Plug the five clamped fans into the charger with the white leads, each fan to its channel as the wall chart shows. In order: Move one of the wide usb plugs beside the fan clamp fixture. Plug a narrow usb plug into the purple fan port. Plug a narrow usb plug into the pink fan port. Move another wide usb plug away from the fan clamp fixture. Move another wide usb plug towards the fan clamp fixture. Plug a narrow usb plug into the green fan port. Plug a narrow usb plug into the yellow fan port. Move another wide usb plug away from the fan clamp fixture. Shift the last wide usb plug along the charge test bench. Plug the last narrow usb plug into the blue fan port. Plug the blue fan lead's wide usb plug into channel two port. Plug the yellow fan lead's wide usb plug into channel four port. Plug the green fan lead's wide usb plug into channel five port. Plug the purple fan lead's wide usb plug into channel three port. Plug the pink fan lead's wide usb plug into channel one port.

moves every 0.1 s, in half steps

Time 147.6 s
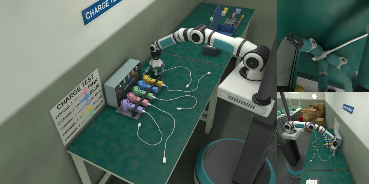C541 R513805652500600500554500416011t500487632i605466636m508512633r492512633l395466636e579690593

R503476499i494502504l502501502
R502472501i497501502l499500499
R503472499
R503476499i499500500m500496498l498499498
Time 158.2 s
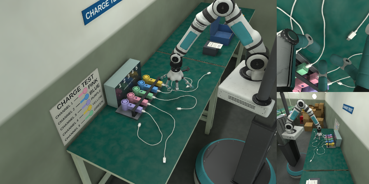C541 R538776573497600501451500413026t500478633i612464630m513517632r488516632l387463629e594629552

Ri501500499
Rm500500501r500501501
Rt500492507m504506507r495507507
Rt500476514i502499498m517523516r483524516
Rt500452516m530542516r469542516
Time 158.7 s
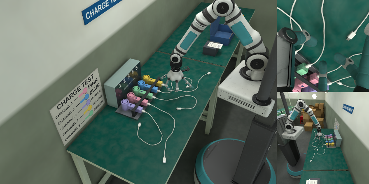C541 R538776573497600501451500413058t500463643i612464630m522530644r478530644l387463629e594629552

Rt500444508m532544508r468544508
Ri500500499m525535499r475535499
Rt500477496m514519496r486519496
Rt500491497
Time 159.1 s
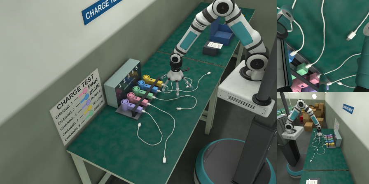C541 R538776573497600501451500413158t500413647i610464632m552571648r448571648l387463629e594629552

Ri504499497
Ri504499496
hold
R505498504t500505500i501499499m499499499r501499499
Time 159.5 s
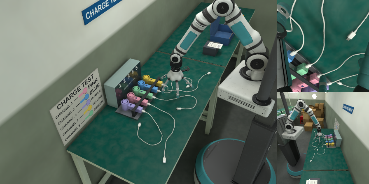C541 R538776573497600501451500413158t500410646i613464629m553573647r447572647l387463629e594629552

R515502513501502498500t500510500m497496499r503496499
R529508526503506499500t500512500m495494499r505494499
R542512539503508497500t500510500m494492500r506492500
R550514547503508497500t500507500m494492500r506492500
